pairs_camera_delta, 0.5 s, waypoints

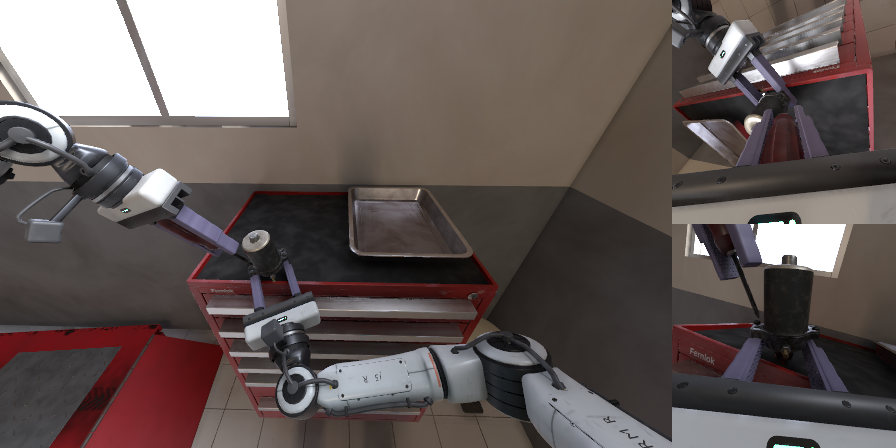R -151 88 510, -38 -64 67, 92 -28 26, 55. L -214 45 424, 45 55 71, -88 16 44, 32. Camera 387, 0 -83 -56

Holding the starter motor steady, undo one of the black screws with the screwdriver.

R: position x=-1 y=-3 z=-2 rotation rx=+0.0 ry=-0.7 rz=+0.1 grip=-11 | L: position x=+0 y=+8 z=+6 rotation rx=-7.5 ry=-9.3 rz=-10.3 grip=-30
